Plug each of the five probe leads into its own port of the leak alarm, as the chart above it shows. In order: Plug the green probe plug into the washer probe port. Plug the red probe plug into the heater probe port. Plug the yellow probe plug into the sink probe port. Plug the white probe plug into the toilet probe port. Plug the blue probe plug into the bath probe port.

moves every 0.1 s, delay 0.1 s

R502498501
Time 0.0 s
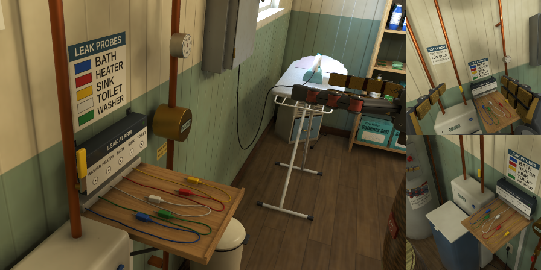C526 R545543380420507559559516579132e624439364

R502500501
R502503501e499506498
R501508501e499511499
R501513501e499515500
R501516501e499519499
R502520501e498522497
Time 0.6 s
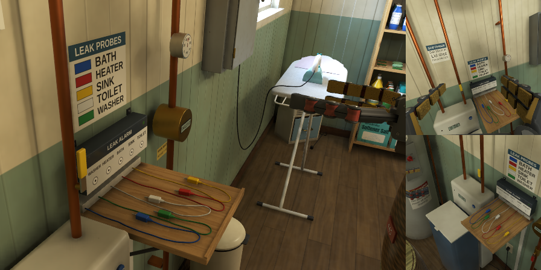C526 R545548380420507559560516579132e624445364

R502524502e496525495
R502523501e497525496
R501522501e498523498
R501520501e499522499
R502519501e499522499
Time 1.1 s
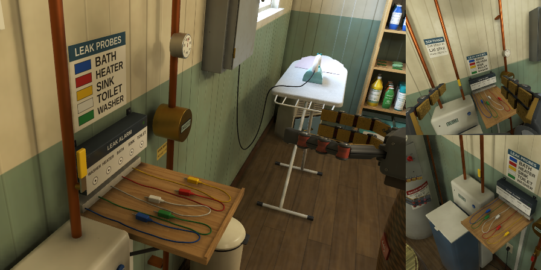C526 R545561380420507559560515579132e623457363

R502519501e499521499
R502518501e499521499
R501518501e499520500
R501517501e500520500
R501517501e500520500
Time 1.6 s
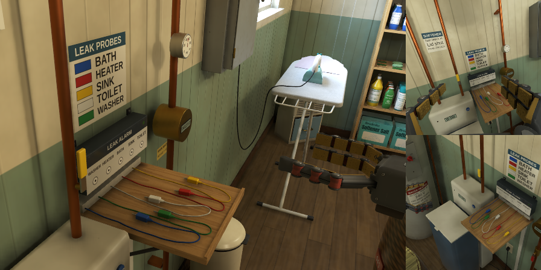C526 R545571380420507559560516579132e623468363

R502519501e499521498
R502519501e498521498
R501518501e499520498
R501517501e499519499
R502516501e500518500
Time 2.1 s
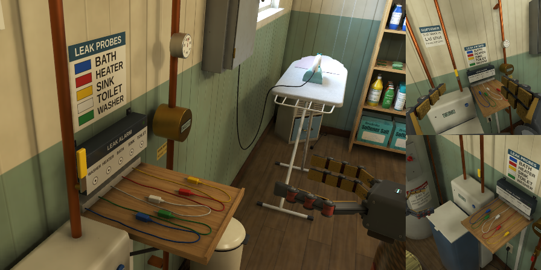C526 R545583380420507559560516579132e623479363

R502515501e500518500
R501515501e499518499
R501516501e499518498
R501516500e499518499
R502517501e499519499
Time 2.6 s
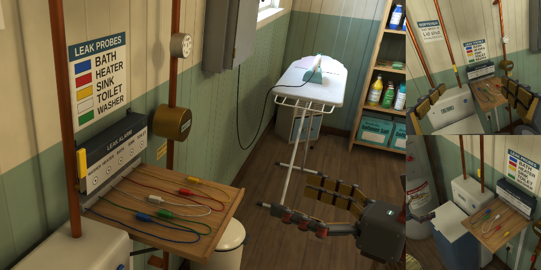C526 R545592380420507559560516579132e623488363

R502516501e499519499
R501516501e499518499
R501516501e499518499
R501516501e499518499
R502515501e500517499
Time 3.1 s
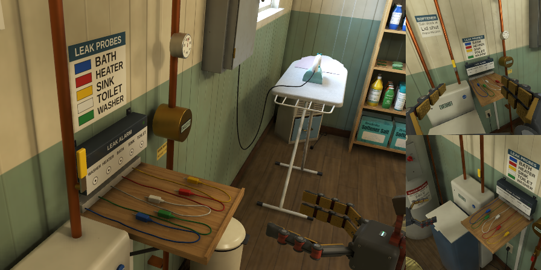C526 R546601380420507559560516579132e623497363

R502514501e500517499
R501512501e501516501
R501509501e503513504
Re502508503
hold
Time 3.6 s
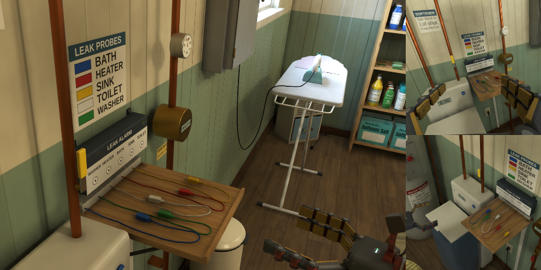C526 R546608380420507559560515579132e624504365

hold
hold
hold
R501499502499501500500
R498500506496505499500
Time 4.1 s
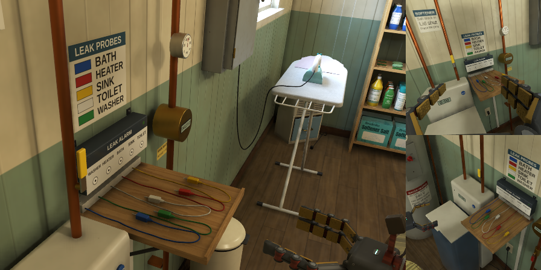C526 R546608380420507559560516579132e624504365

R493500511493511499500
R488500518489518498500
R484501524486523497500
R481501528483526497500
R481501529480528497500
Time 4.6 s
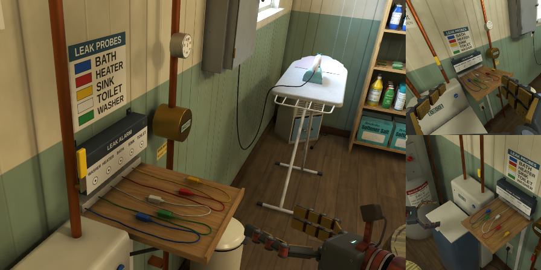C526 R539609389440522577580526554132e618501368

R481501529479528499500
R481501528479528501500
R481501528479527503500
R481501528478526504500
R481501528478526506500
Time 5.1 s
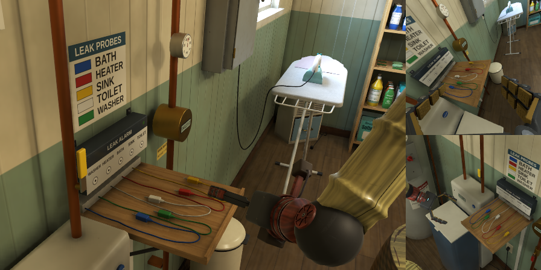C526 R529610404483554583592538495132e608499377

R481501527479526507500
R480501526479526509500
R479501526479525511500
R480500527480525513500
R481500527481525514500
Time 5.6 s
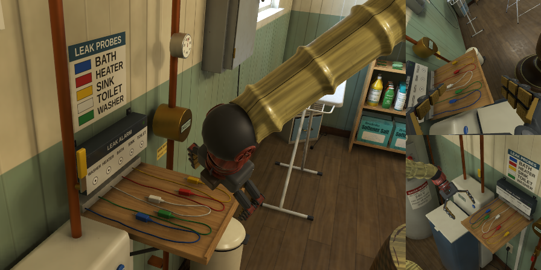C526 R518612418507581558569538438132e601498388

R480500526482525515500
R479501526483524516500
R479501526484524518500
R479500526485525519500
R479499526486525519500
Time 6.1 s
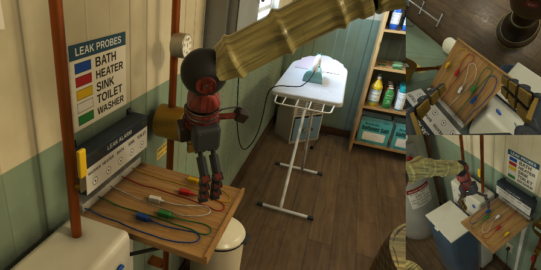C526 R505613434497597525515525404132e600498400

R479500526487524520500
R480500525489523520500
R482500522490521519500
R486499517493517515500
R491500512495512511500
